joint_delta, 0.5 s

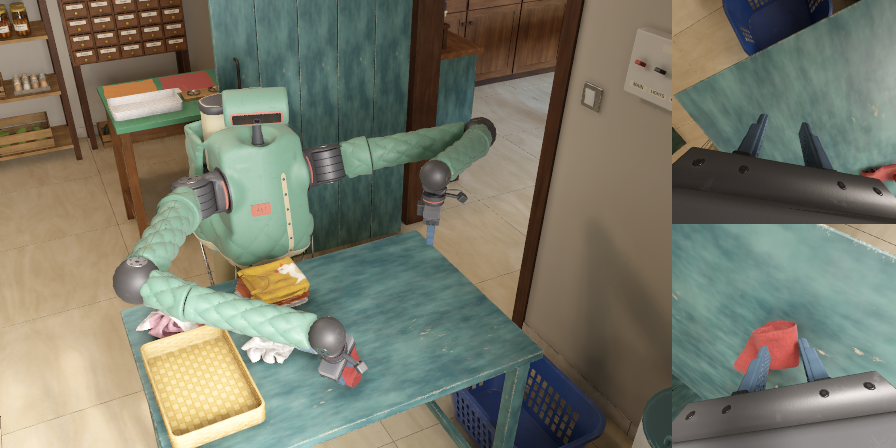R joints 101 36 -102 84 -57 79 9, 855 -123 41, -22 35 -91, 51 -75 -41, 40. L joints 114 67 -95 125 106 -98 -72, 594 324 161, 0 0 -100, 76 -65 0, 44. Torso joints 448. Base. Camera 1937 -736 1282, -74 40 -54, 48 87 -1

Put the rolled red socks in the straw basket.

R491505503498514495514500 B500500500
